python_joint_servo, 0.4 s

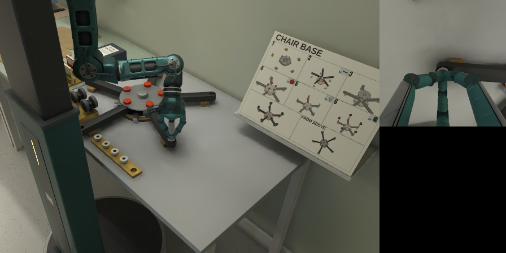R joints 34 -10 103 -40 -99 -84, 225 -182 849, 0 0 -100, 69 72 0, 0, tips 0 -8 149, 7 4 149, -6 4 149. Torso joints 809. Base. Camera -430 -895 1640, 57 55 -61, 71 -70 4
arm.servo_j([0.596, -0.181, 1.801, -0.694, -1.721, -1.473])
arm.gripper.move(0.000)
arm.move_thumb(0.000, -0.008, 0.149)
arm.move_index(0.007, 0.004, 0.149)
arm.move_middle(-0.006, 0.004, 0.149)
torso.move(0.809)
base.move(0.000, 0.000, 0.000)

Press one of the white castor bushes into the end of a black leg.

arm.servo_j([0.603, -0.201, 1.890, -0.702, -1.775, -1.517])
arm.gripper.move(0.039)
arm.move_thumb(0.000, -0.027, 0.153)
arm.move_index(0.024, 0.014, 0.153)
arm.move_middle(-0.023, 0.014, 0.152)
